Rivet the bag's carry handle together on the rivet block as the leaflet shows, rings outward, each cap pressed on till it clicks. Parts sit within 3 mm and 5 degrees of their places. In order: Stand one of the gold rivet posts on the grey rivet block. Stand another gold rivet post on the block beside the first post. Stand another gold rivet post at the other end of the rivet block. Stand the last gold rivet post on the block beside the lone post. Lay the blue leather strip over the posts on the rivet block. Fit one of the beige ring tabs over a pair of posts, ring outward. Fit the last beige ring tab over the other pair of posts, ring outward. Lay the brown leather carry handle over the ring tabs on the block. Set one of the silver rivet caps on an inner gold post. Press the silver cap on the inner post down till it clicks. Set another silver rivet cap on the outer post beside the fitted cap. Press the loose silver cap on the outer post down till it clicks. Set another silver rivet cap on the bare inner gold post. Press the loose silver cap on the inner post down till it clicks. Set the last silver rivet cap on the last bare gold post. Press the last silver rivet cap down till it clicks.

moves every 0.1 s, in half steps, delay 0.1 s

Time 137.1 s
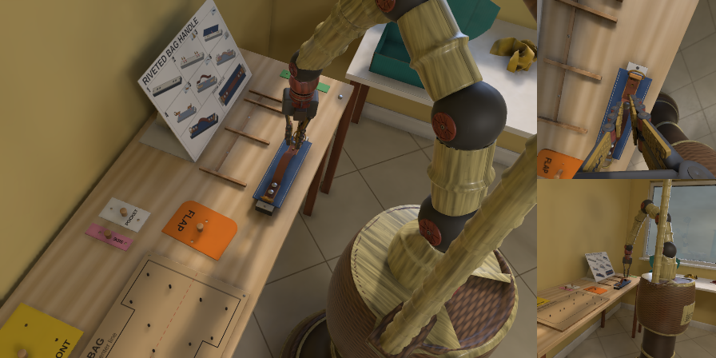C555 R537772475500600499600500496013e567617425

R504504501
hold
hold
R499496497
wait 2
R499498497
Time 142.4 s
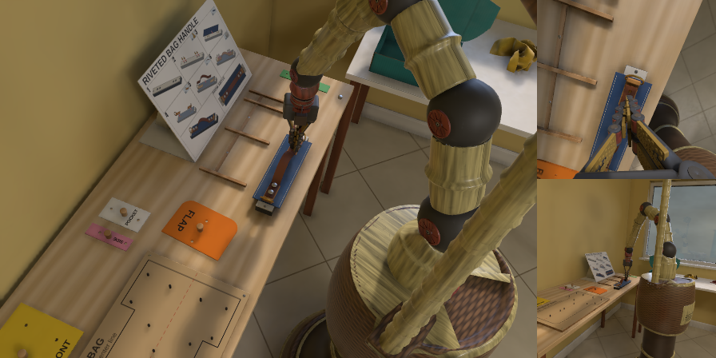C555 R539779477500600500600500496000e566621429

R501508498
R501506498
R502510497
R502516497
R502518497
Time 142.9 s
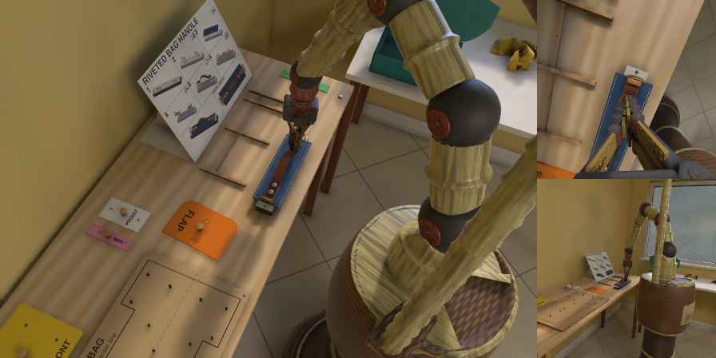C555 R539780478500600500600500496000e565622430

R502522497
R502526497
R502528497
R502532497
hold
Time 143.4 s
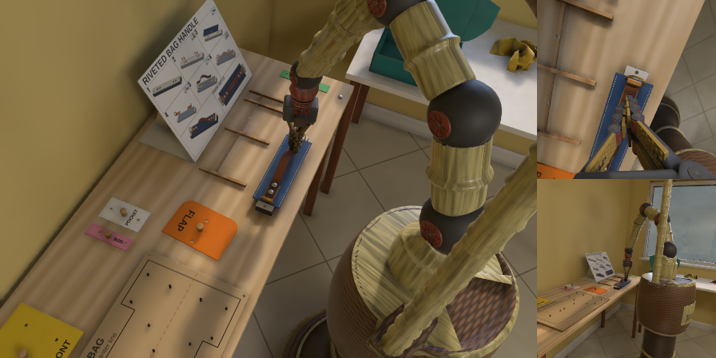C555 R538780478500600500600500496000e565623431

hold
R502514497
R502496497
R504476498
R508458503500502500524
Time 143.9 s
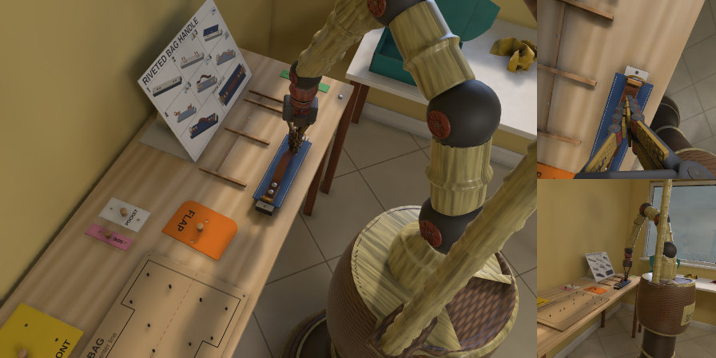C555 R538780478500600500600500496000e565622430

R526450525500506500500
R544460552500508500500
R558480578500510500500
R561498591500512500500
R564510590500512500500
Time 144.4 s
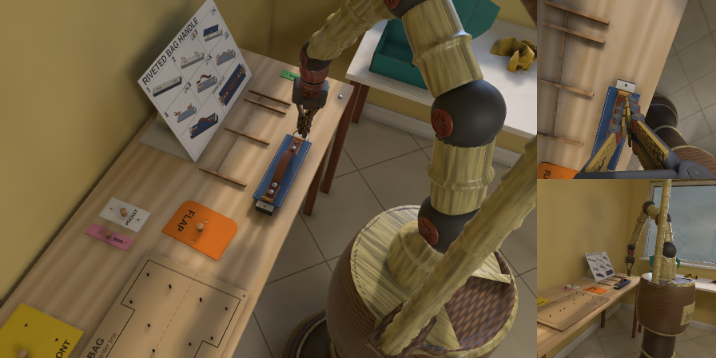C555 R546771488500600500600500491000e572619431

R564512590500512500500
R564514587501510498500
R564516587501510498500
R561518588503510499500
R561520588503510499500
